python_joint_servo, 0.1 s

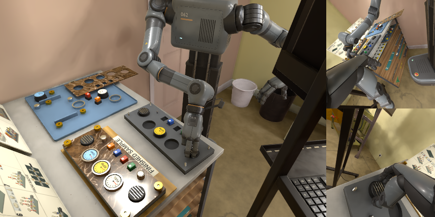R joints 50 1 -63 73 11 -76 68, 578 164 927, 1 -1 -100, 99 14 0, 50, tips 17 13 123, 27 79 125, 6 80 125, -14 43 57. L joints -56 34 50 143 100 -89 -65, 201 401 1002, 0 0 -100, -50 87 0, 96, tips 17 13 122, 29 -106 123, 6 -107 125, -18 -107 121. Torso joints 738. Base. Camera 1136 294 1533, -73 -33 -60, -43 90 1
right.servo_j([0.876, 0.018, -1.106, 1.271, 0.186, -1.323, 1.182])
right.gripper.move(0.050)
right.move_thumb(0.017, 0.013, 0.123)
right.move_index(0.027, 0.079, 0.125)
right.move_middle(0.006, 0.080, 0.125)
right.move_ring(-0.014, 0.043, 0.057)
left.servo_j([-0.986, 0.588, 0.877, 2.502, 1.747, -1.548, -1.138])
left.gripper.move(0.096)
left.move_thumb(0.017, 0.013, 0.122)
left.move_index(0.029, -0.106, 0.123)
left.move_middle(0.006, -0.107, 0.125)
left.move_ring(-0.018, -0.107, 0.121)
torso.move(0.738)
base.move(0.000, 0.000, 0.000)

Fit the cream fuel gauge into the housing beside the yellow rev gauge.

right.servo_j([0.879, 0.031, -1.082, 1.323, 0.188, -1.377, 1.180])
right.gripper.move(0.063)
right.move_thumb(0.017, 0.007, 0.123)
right.move_index(0.027, 0.086, 0.125)
right.move_middle(0.006, 0.087, 0.125)
right.move_ring(-0.014, 0.042, 0.062)
